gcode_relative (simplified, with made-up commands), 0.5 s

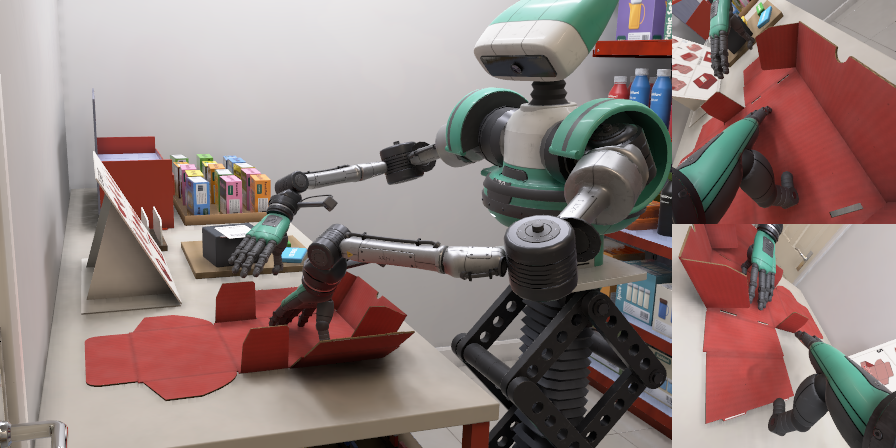R 502 -262 915, 15 8 -99, 58 80 15, 96, tips 16 15 107, 27 143 97, 5 153 101, -18 145 98, -38 124 84. L 488 56 875, 0 11 -99, -12 99 11, 96, tips 15 -19 106, 26 -144 96, -3 -159 94, -17 -147 95, -38 -124 85. Base. Camera 840 1270 1379, -29 -93 -22, -95 30 1

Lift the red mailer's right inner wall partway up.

T1 G91 G1 X-12.4 Y-16.1 Z-36.0 A-8.5 B-0.4 C-8.9 S96.0
T2 G91 G1 X0.0 Y0.0 Z0.0 A0.0 B0.0 C0.0 S95.8
